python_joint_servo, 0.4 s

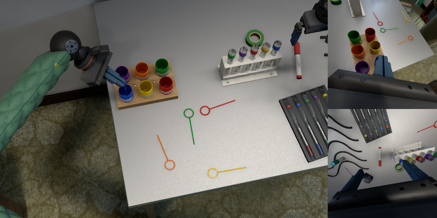R joints 99 65 -89 112 -83 97 -132, 699 -373 241, 0 0 -100, 0 100 0, 110. L joints 78 54 -80 100 -53 80 -79, 727 203 129, -35 -61 -71, -87 50 0, 2. Torso joints 590. Camera 126 167 1417, 35 -6 -93, -20 -98 -2
right.servo_j([1.735, 1.130, -1.545, 1.960, -1.444, 1.700, -2.303])
right.gripper.move(0.110)
left.servo_j([1.364, 0.943, -1.398, 1.742, -0.931, 1.395, -1.371])
left.gripper.move(0.002)
torso.move(0.590)

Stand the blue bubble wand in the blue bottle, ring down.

left.servo_j([1.363, 0.943, -1.398, 1.740, -0.930, 1.396, -1.372])
left.gripper.move(0.040)
